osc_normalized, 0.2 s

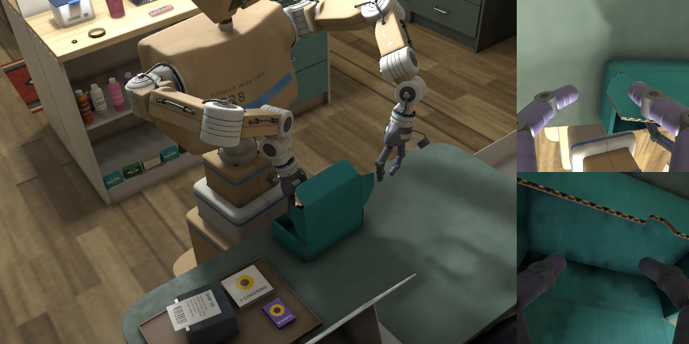R 391 -62 64, 38 9 -92, -24 97 -1, 64, tips 0 -41 146, 0 40 146. L 504 122 167, -1 -31 -95, 9 -95 31, 43, tips 0 30 146, 0 -30 146. Base. Camera 1242 -856 1196, -62 46 -64, 66 75 -9

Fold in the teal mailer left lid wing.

[0.052, 0.023, -0.205, 0.000, 0.000, 0.000, -0.05, 0.000, 0.000, 0.000, 0.000, 0.000, 0.000, 0.022, -0.162, -0.048, 0.053, -0.120, -0.261, 0.31, 0.000, 0.000, 0.000, 0.000, 0.000, 0.000, 0.000, 0.000, 0.000]
